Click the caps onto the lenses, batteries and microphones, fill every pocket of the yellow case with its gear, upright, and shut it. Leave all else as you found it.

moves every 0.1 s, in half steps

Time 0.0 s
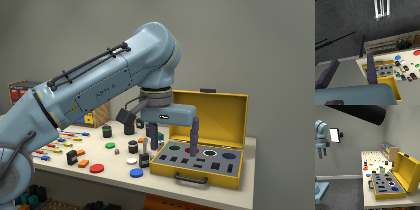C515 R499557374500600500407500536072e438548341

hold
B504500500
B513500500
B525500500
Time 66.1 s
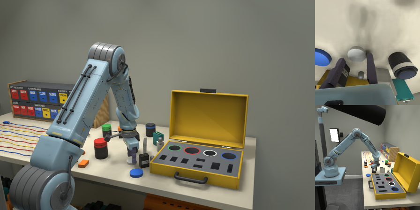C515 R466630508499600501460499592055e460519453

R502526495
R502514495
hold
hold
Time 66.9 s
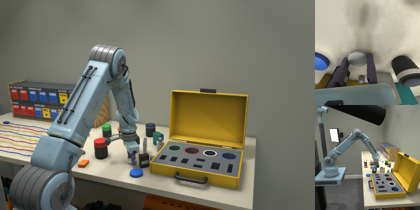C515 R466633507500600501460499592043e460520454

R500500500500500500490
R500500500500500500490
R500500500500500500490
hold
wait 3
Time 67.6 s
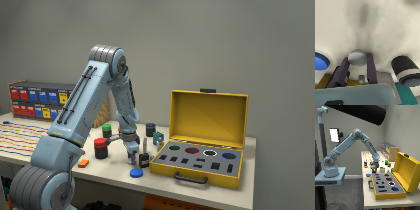C515 R466633507500600501460500592042e460520454

R500482500
R500462504
R499448521500492500500
R496444539500482500500
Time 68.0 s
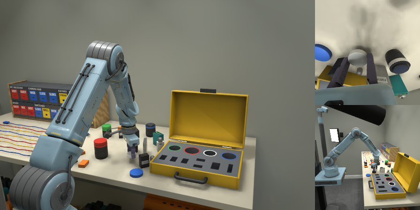C515 R466624510500600501456500590042e459517452

R494448562500464500500
R492456581501448502500
R492466583501446502500
R494476573500452500500
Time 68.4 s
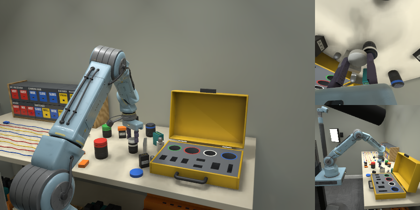C515 R464615526499600501428499569042e460522455

R493494552500468500500
R497512530500484500500
R499512512
R500504504502498499500
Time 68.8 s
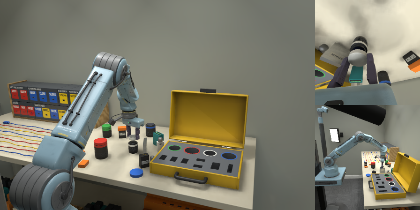C515 R464616532499600500420499560042e461527460

hold
hold
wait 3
R499502498
R498506496
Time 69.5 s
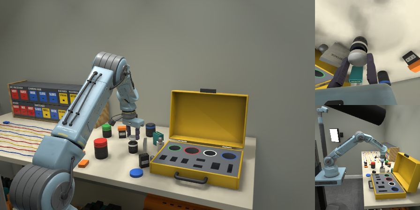C515 R464617532500600501420499560042e461527460

R498508496
R498508496
R498510496
R498510496
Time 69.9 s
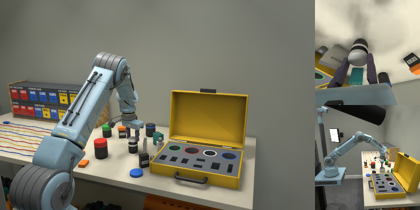C515 R463619531500600501420499560042e461527460

R498510496
R499508498
R500510500
R500510500
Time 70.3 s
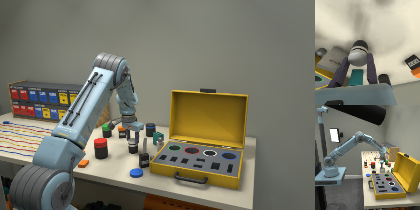C515 R463621531500600501420499560042e461528461

R500508500
R500500500
hold
hold
hold
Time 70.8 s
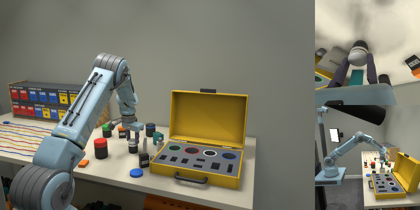C515 R463621531500600501420499560042e461528461

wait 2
R498510501
R498520501
R498530501498498501500
R498536501
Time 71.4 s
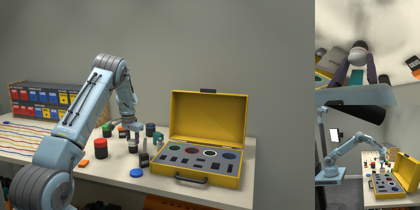C515 R463621531501600500420501559043e460528462

R500536500
R500532500
hold
hold
R500524500
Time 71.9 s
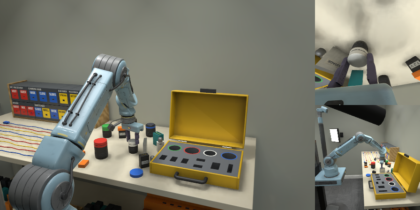C515 R463622531501600500420501559043e460529462

R500516500
R500506500
R500500500501500502511
R500498500
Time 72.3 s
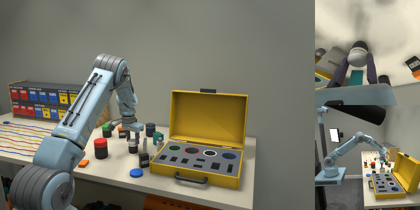C515 R463622531500600500420500559048e460529461

hold
hold
hold
R497498504
R495494504
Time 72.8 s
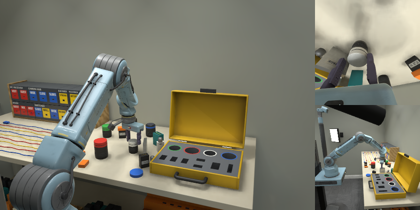C515 R463621531500600501420500559054e461528461

R496476500
R494460492500498500495
R478468462500492500500
R458488429498484501491
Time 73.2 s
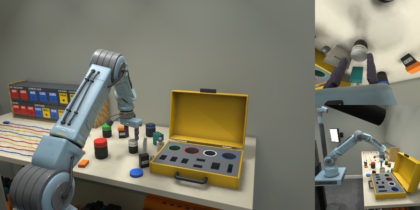C515 R460615528500600501418500557049e459523458

R443502407500478500500
R434510401500474500497
R423514410500474500500
R407516424498474501500e468470475
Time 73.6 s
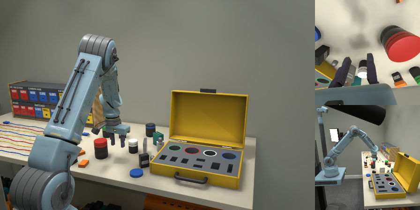C515 R446617508500600501409500541040e453512448

R393518446498474501500
R388518464500476500500
R391516478500478500500
R403518486500480500500
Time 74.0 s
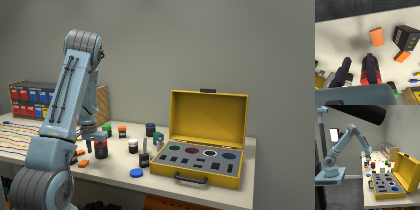C515 R423621499500600501403500524040e443509448

R430526493498484501500
R463528495498490501500
R486518498
R496506500500498500500
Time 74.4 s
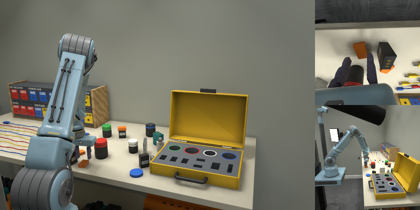C515 R413626497500600500401500516040e438512452

hold
hold
hold
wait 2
R499512498
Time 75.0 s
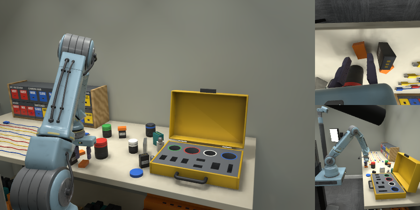C515 R413626498500600500401500516040e438512452

R499522498502500499500
R500528500
R500526500
R503522501
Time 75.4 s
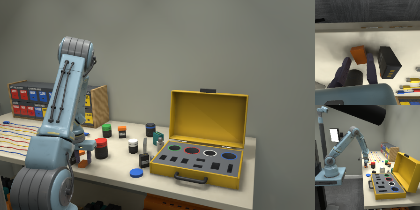C515 R413631497500600501401500516040e436515455

R506516499
R505510497
R502504499
hold
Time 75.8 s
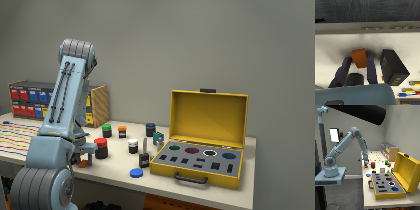C515 R413633497500600501401500516040e436516456

R500500500500500500460
R500500500
hold
hold
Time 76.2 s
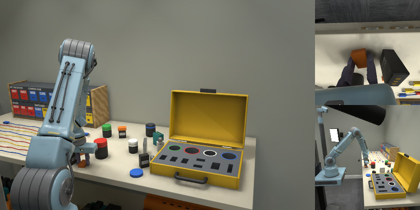C515 R413633497500600501401500516028e436516456

hold
hold
hold
hold
R500476500
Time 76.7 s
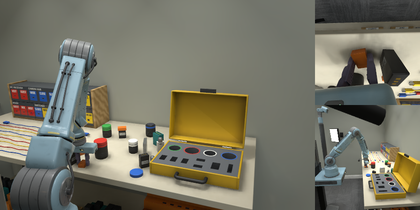C515 R413633497500600500401500516028e436516456

R498450501
R496428502
R488424508501504502500
R468438517501520502500
